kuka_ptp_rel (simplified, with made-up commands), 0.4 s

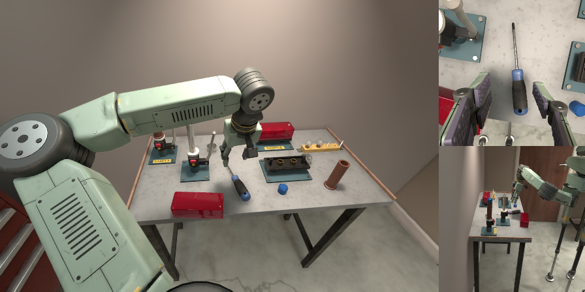R joints -38 110 72 122 78 94 94, 615 -178 959, 25 0 -97, -2 -100 -1, 55. Torso joints 606. Base. Camera 238 -23 1344, 74 -20 -65, -27 -96 0

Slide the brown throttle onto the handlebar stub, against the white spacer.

PTP_REL {A1 16.04, A2 0.14, A3 5.65, A4 -14.98, A5 -9.58, A6 1.94, A7 -9.68}
